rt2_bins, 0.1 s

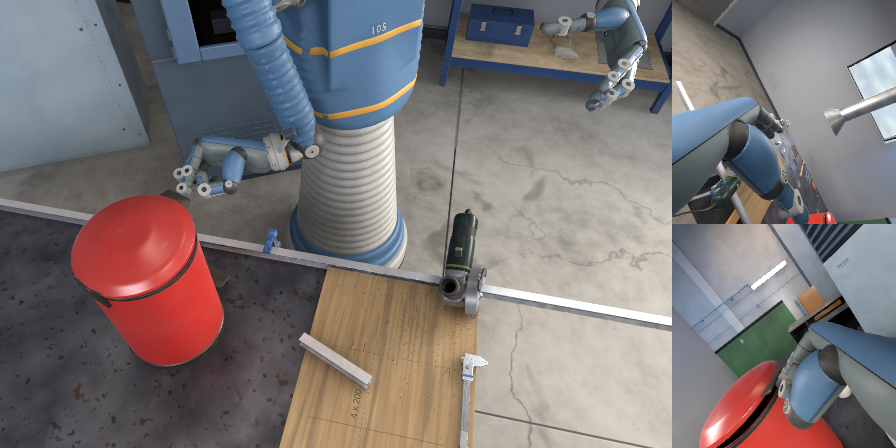R 426 -742 1234, 35 -89 -29, -90 -41 16, 0, tips 37 70 129, 32 77 198, 11 70 120, -19 65 107. L 724 79 1464, -9 -99 -8, -97 7 25, 154, tips 26 17 196, 37 -167 199, 7 -168 200, -22 -169 194. Camera 1233 -860 2071, -52 34 -78, 54 84 0

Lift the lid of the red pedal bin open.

0 131 123 142 130 129 128 255 128 128 128 128 128 128 128 128 128 128 128 128 128 128 128 128 128 128 0 128 128 128 128 128 128 128 128 128 128 128 128
